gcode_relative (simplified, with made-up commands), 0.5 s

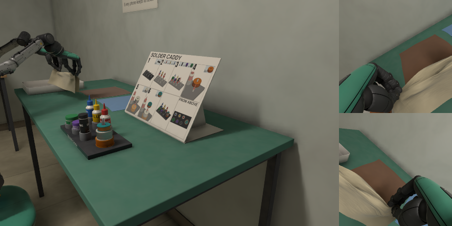R 516 -125 145, 17 11 -98, 96 19 19, 0, tips 11 45 121, 23 53 126, 5 59 128, -13 47 121, -27 49 109. L 489 60 146, 18 -9 -98, -98 -8 -17, 0, tips 16 -52 119, 21 -57 126, 5 -54 124, -13 -51 121, -27 -52 109. Base. Camera 69 -1418 334, 62 72 -30, 76 -65 0

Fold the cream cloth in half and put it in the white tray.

T1 G91 G1 X42.1 Y9.7 Z11.3 A0.0 B-1.4 C10.8 S0.0
T2 G91 G1 X8.4 Y0.2 Z12.4 A0.1 B-2.1 C9.3 S0.0
